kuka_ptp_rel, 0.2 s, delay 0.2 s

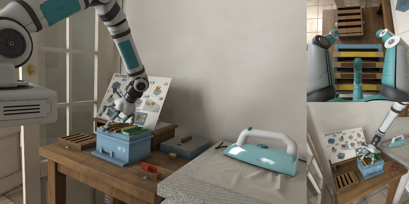R joints -15 49 96 51 48 16, 561 286 948, -14 56 -82, 72 -51 -47, 114, tips 0 -80 147, 76 -24 147, 56 77 144, 12 -16 109, -91 -30 144. Torso joints 793. Base. Camera -25 -698 1227, 63 76 -15, 77 -63 5

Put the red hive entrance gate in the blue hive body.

PTP_REL {A1 -0.89, A2 -6.57, A3 6.56, A4 -2.26, A5 -5.75, A6 -1.55}
GRIP(114.5)
